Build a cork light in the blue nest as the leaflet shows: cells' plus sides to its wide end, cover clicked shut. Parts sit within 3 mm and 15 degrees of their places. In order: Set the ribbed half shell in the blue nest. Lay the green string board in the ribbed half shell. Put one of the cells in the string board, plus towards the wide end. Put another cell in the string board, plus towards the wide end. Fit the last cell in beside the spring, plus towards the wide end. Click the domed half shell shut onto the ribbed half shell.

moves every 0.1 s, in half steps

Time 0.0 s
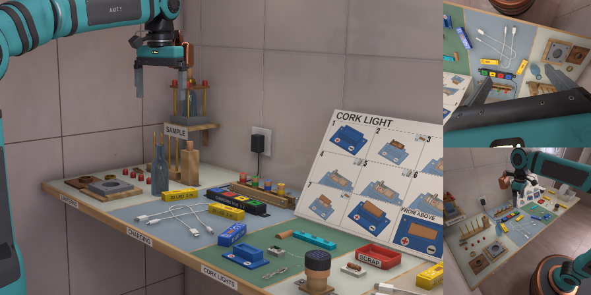C513 R464551612500600500409500541110

R499498498500500500460
R498502504502502499460
R494506515502504496460
R490518535504508495471
R484530557507514492500
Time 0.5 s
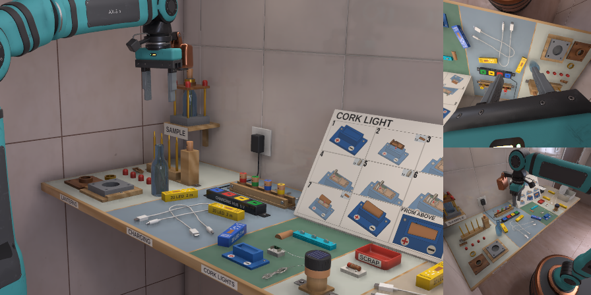C513 R463553617502600502410501544060

R481544580511520487500
R475552594514524485500
R475558602517524486500
R475560606519526485500
R477558605521526484500
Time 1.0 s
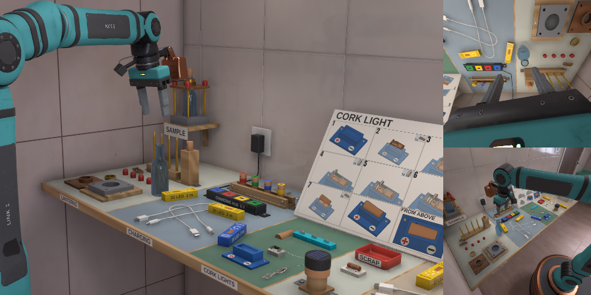C513 R458567640516598512421505561060

R477560605521528484500
R477560605522528485500
R477562605523526487500
R476562603521524488500
R475564602519520489500
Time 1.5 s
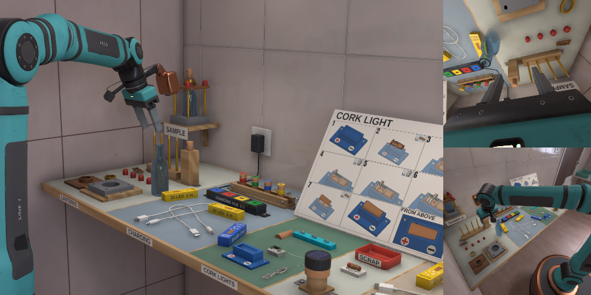C513 R452582666530593522437502578060

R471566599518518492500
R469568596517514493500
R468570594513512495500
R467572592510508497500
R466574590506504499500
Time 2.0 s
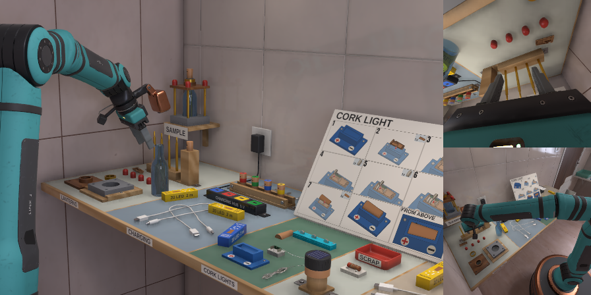C513 R445599689537589528445496584060

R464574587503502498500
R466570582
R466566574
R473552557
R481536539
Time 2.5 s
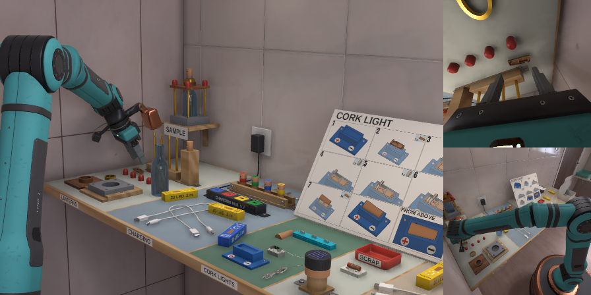C513 R437615707538588528446496584060

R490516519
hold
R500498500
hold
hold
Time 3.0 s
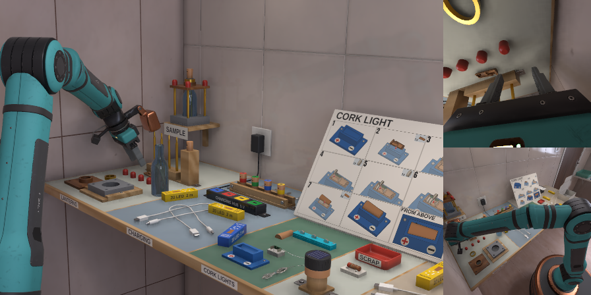C513 R436616709538588529446496584060

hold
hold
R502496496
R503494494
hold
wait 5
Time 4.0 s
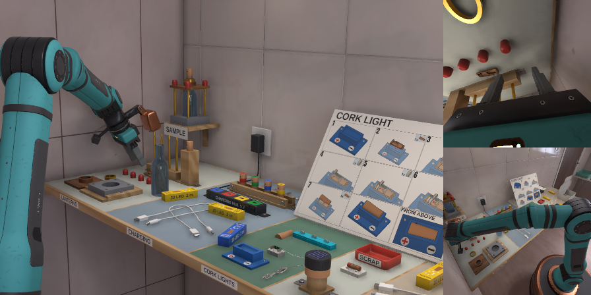C513 R436616708538588529446496584060

R500492496497492499500
R501484490491482496500
R501472481483464491500
R501462474477448488500
R503458469472434486500
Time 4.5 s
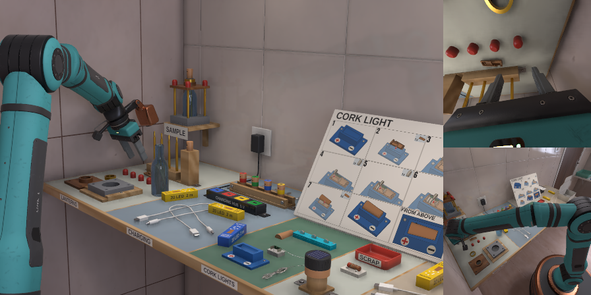C513 R436611705536589528426509566060

R505458465468428484500
R508460466468424484500
R508462466470424483500
R512468468471424485500
R514474469471424485500
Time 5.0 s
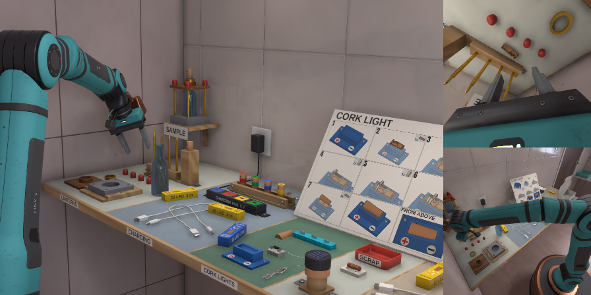C513 R438603697532591525405531506060

R517478470471424485500
R518482471471422485500
R517490477472422486500
R516498479473422485500
R516504484473422485500
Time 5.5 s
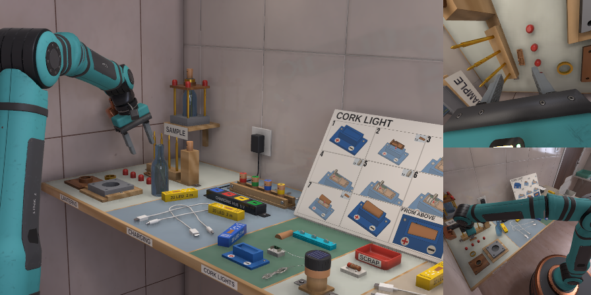C513 R442601692528593523428536441060

R515510489474422487500
R513516495474422487500
R512522500474422487500
R511526503477420488500
R510530506477420488500
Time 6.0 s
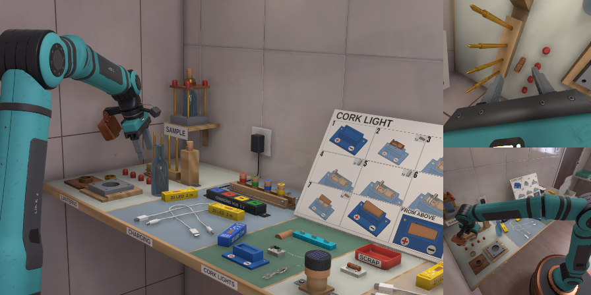C513 R445606692524595521484525404060

R511534507477420488500
R510536510478422490500
R510536510481424490500
R509532508483430491500
R506524506486446492500
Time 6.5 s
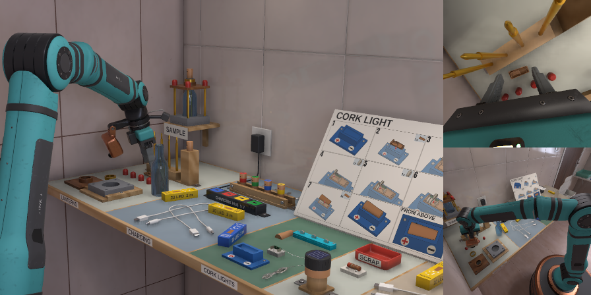C513 R447615694520596518545508411060

R504514502490464494500
R503506501495482498500
hold
R499498498500498500500
hold
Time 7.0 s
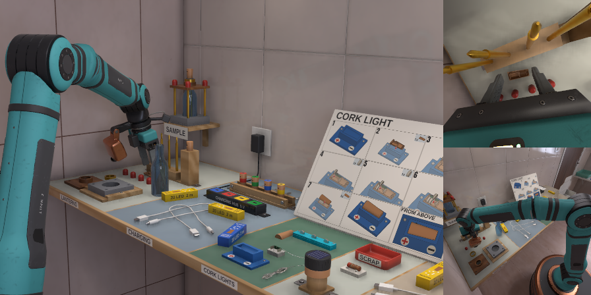C513 R448617695519597517556504417060

hold
hold
R502498499
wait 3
R501500497504502495500
R503506498507502489500
R503514498513502483500
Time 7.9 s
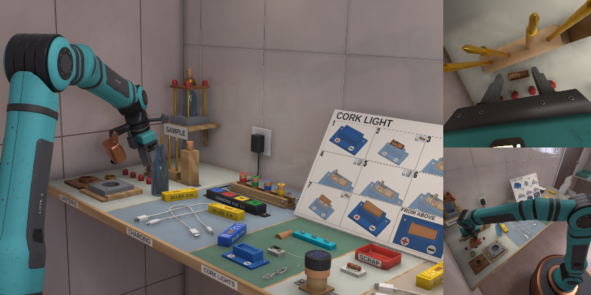C513 R448618695524595520555504417060

R503520498514502480500
R501518497512502484500
R499514498
R501508497
hold
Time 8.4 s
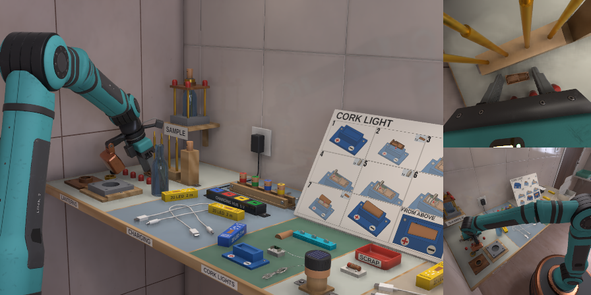C513 R448622695532591526554504416060

R501498497
R499498498500500500486
hold
hold
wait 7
R500484500
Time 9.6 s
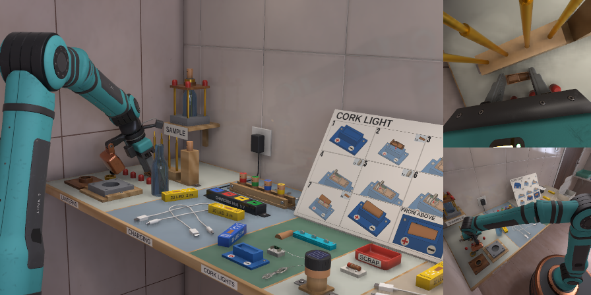C513 R448622695532591526554504416049

R501470497501502502500
R503448485506514506500
R503436469512532509500
R505426451520554514500
R507424439524570518500
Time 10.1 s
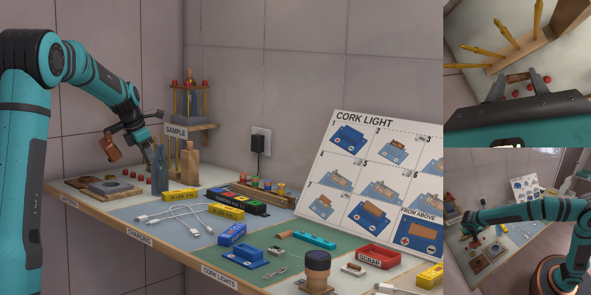C513 R449611690532591526537513408049

R509426431527578524500
R510426428529582523500
R508424429529582523500
R508424429529582523500
R509426426529582523500
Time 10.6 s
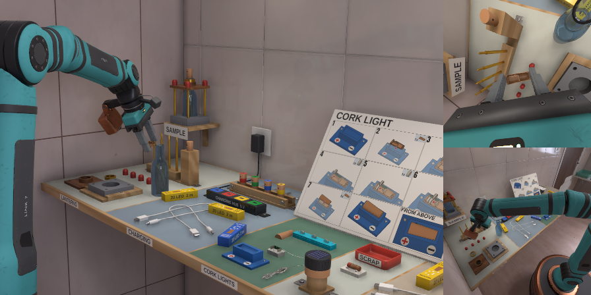C513 R451593674532591526469536412049

R512432424527582524500
R513442421527582524500
R516452419529582523500
R521464415529582523500
R525474410529582523500
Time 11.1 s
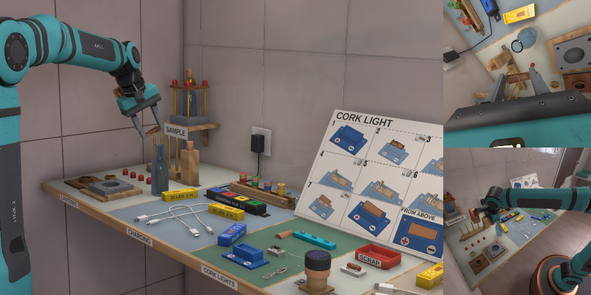C513 R454581655532591526416540462049

R529486405529582523500
R530496403529582523500
R532504399527582524500
R536510397527582524500
R537512399527582524500
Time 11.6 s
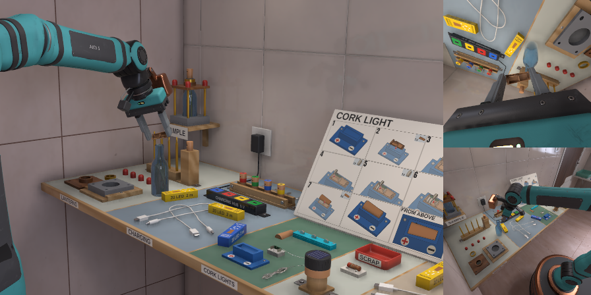C513 R462580632531591526408522533049

R537512399529582523500
R536512397528582521500
R536514397526582522500
R536514397527582524500
R539514398527582524500
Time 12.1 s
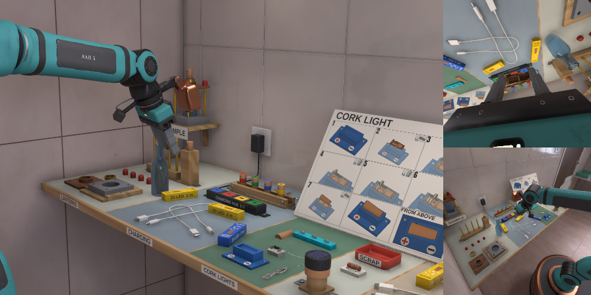C513 R471584608531591527449492586049

R538512396527582524500
R538512396526582522500
R536512397526582522500
R536512397526582522500
R537514399527582524500
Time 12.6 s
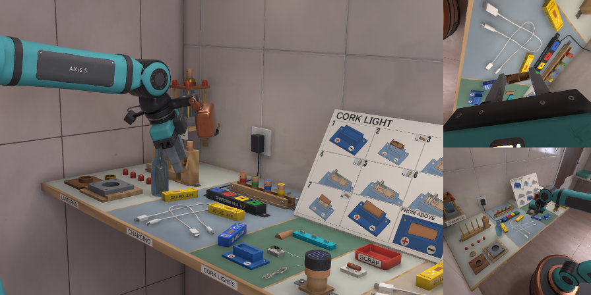C513 R480588584531591527517466593049

R540514399527582524500
R542518403527582524500
R544520408525584525500
R548524415525584525500
R551528420525582525500
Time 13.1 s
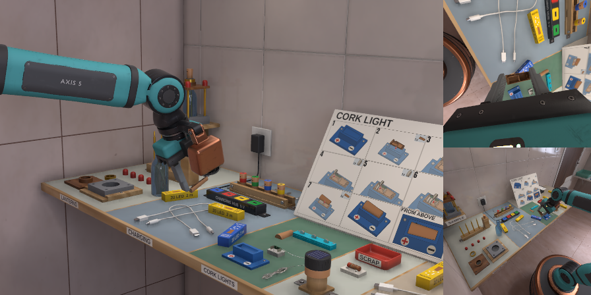C513 R490592562530591527577460549049

R557532426526582522500
R560536431526582522500
R561542438527582524500
R563544441527582524500
R565546445527582524500
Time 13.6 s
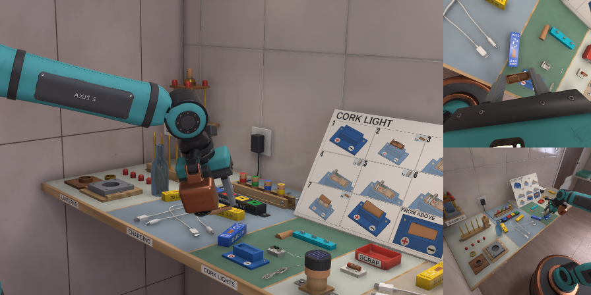C513 R504602546531591528594474480049

R564544447527580524500
R557540451524574523500
R550534458520564519500
R535522469514546513500
R521514481509528508500
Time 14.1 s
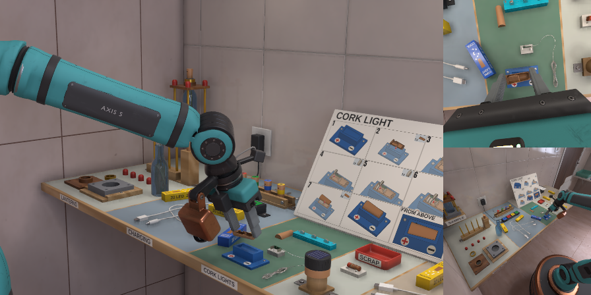C513 R517611536531591527570497429049

R508504491505514504500
hold
R499498498
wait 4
R497498499
R496498500
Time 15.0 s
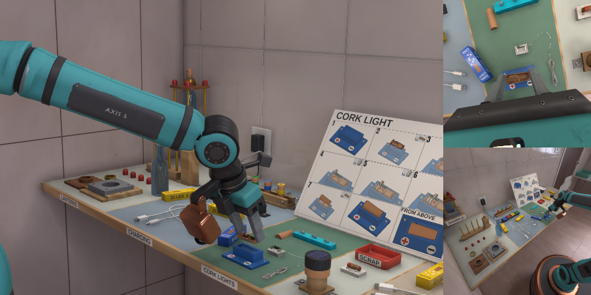C513 R519612535531591527566500425049

hold
hold
R499498498
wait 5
R499506498
R501514497
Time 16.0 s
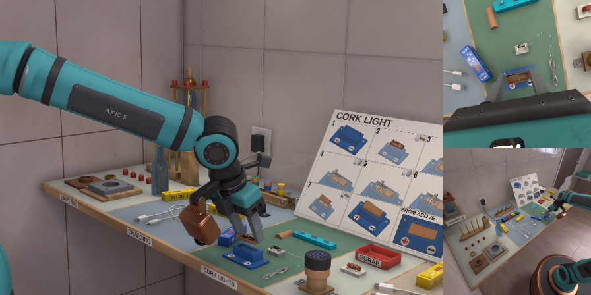C513 R518613535531591527566500425049

R501518497
R499514498
R497508499
R496504500
R496504500
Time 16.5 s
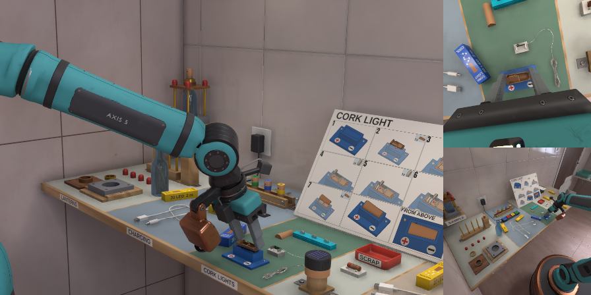C513 R518616535531591527566500425049

R497504499
R499506498
R499506498
hold
hold
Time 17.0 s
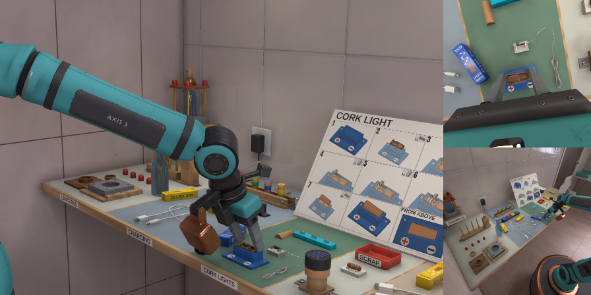C513 R519617535531591527566500425049

R497498499500500500510
R497498499500500500508
hold
R499498498
R499496498
R502486499498500501500
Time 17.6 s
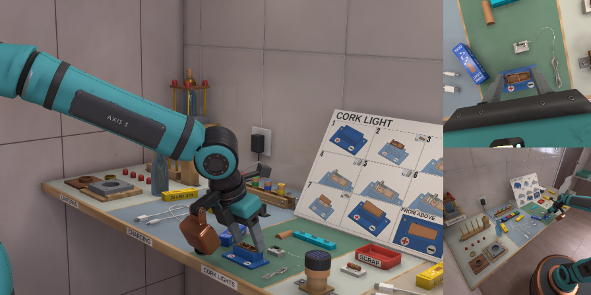C513 R518617535531591527566500425057

R506476503496500505500
R527480510484500516500
R548492519473500529473
R559508524466500538500
R559514524469500538500
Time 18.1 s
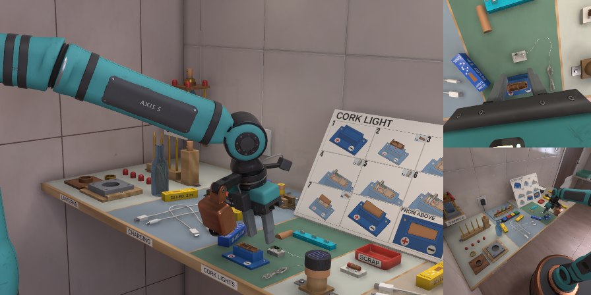C513 R526615538516598513566499425032

R544514517476500530500
R529510511483498519500
R510502506492498509500
hold
R497498499
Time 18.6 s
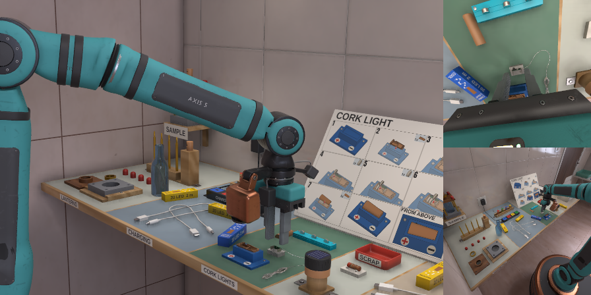C513 R533617541500600500566500425030

hold
hold
hold
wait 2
R495504496
R491512492502502499500
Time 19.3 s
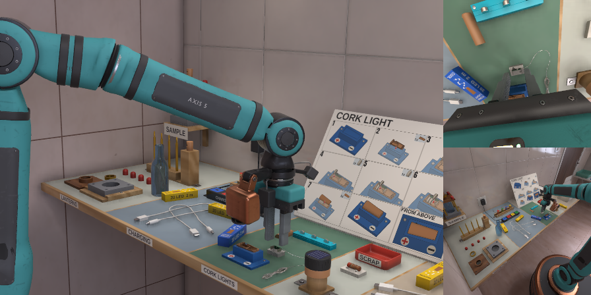C513 R533618540500600500566500425030

R491518492
R492518493
hold
R496504498
hold
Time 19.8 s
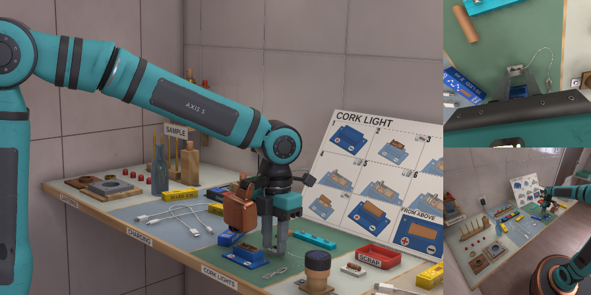C513 R532621539500600500566500425030

R497498499500500500486
hold
hold
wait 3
R497488499
R495478498
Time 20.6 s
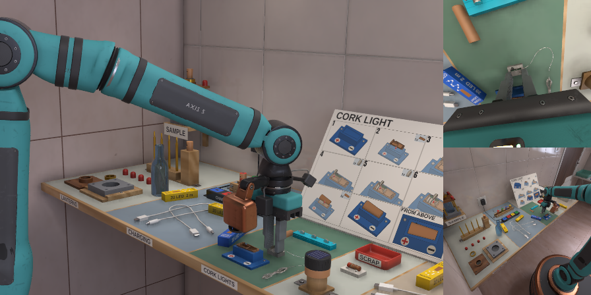C513 R532621539500600500566500425020

R484466495499500494500
R467460491499500489500
R450464485497500483500
R441476481496500481500
R439488482495500480500
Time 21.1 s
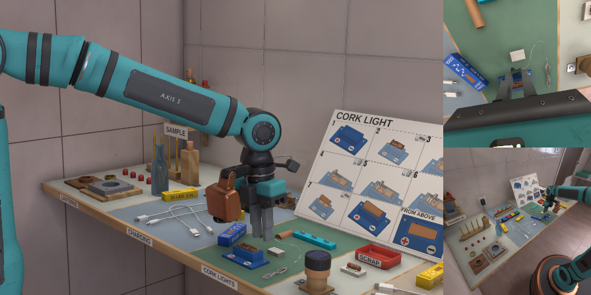C513 R524614537509600499565493425020

R443496484496500481500
R456502488498500485500
R473506492500500491500
hold
hold
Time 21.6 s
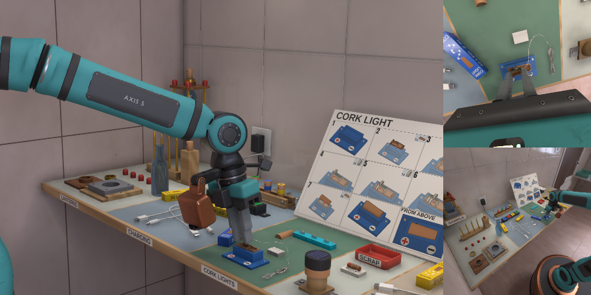C513 R515615534520598497564485425020

R497498499
hold
hold
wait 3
R499504498
R498508497
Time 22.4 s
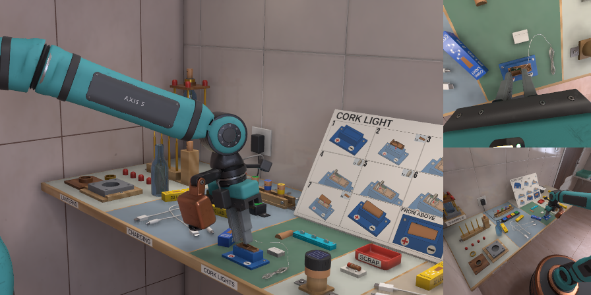C513 R515615534520598497564485425020

R498510497
hold
R497502499
R496500500498500501500
R496498500497500502500
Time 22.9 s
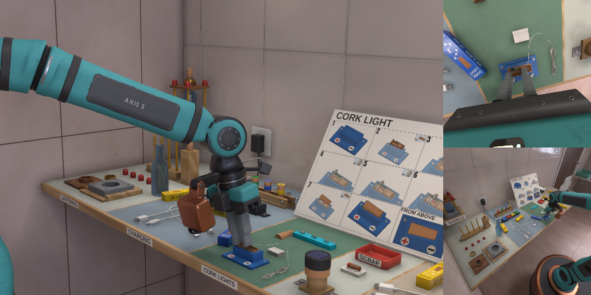C513 R515617534519598497564485425020

R496498500494502506500
R497498499488502511500
R497498499487502517500
R499500498496500518500
R499502498506500515500
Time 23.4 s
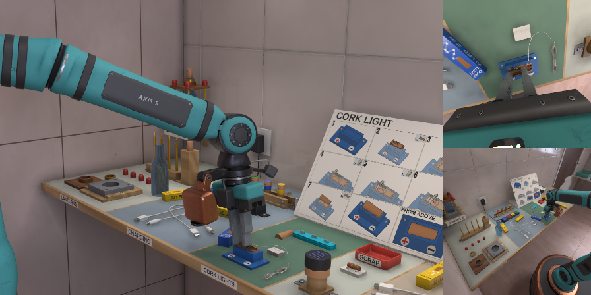C513 R514617534509599491565487425020

R501500497514500513500
R499500498514500513500
R499500498512500509500
R499500498507500505500
R499500498504500502500
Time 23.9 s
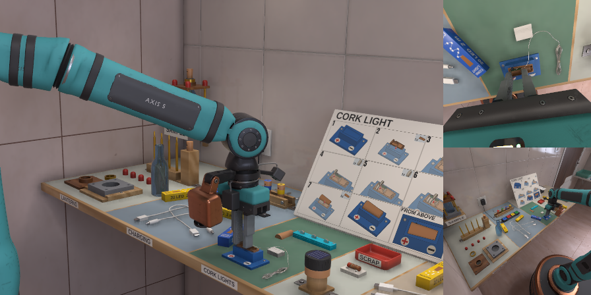C513 R514617534501600500566500425020

hold
hold
R499502498500500500510
R499502498500500500505
hold
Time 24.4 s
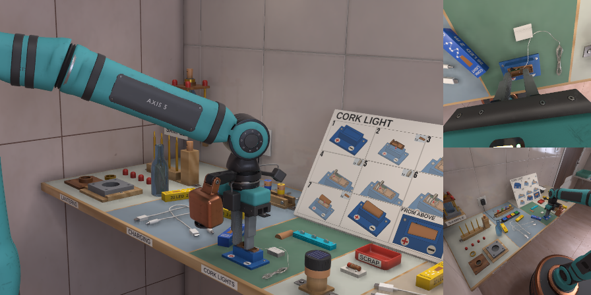C513 R515617534500600500566500425025

hold
hold
hold
hold
hold
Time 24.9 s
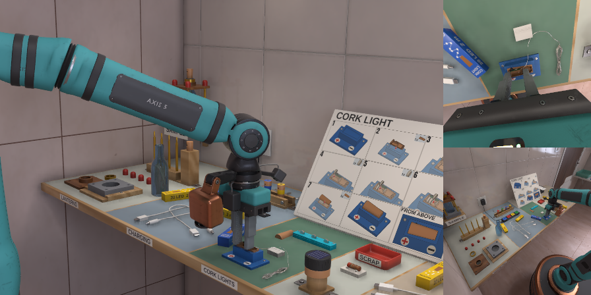C513 R515617534500600500566500425025

hold
hold
hold
R498484501
R503472501500498500500
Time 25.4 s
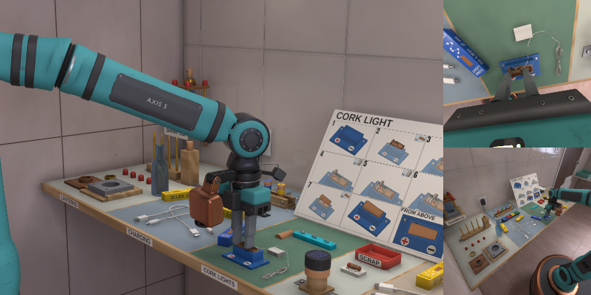C513 R515616534500600500566500425025

R525466507500486500500
R555472515500470500489
R588482526500454500500
R609488530500442500500
R617490532500438500500
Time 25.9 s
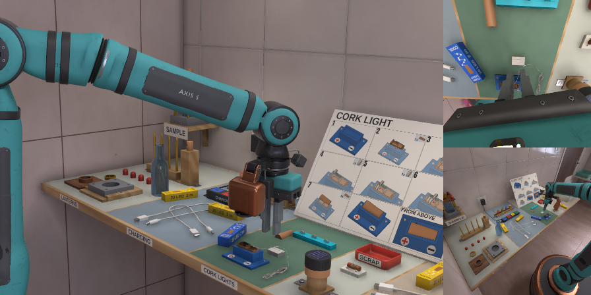C513 R533611539499600500586501450014

R617492532499438498500
R609498530501442497500
R598506527501446497500
R584516522502454499500
R568524519499462498500
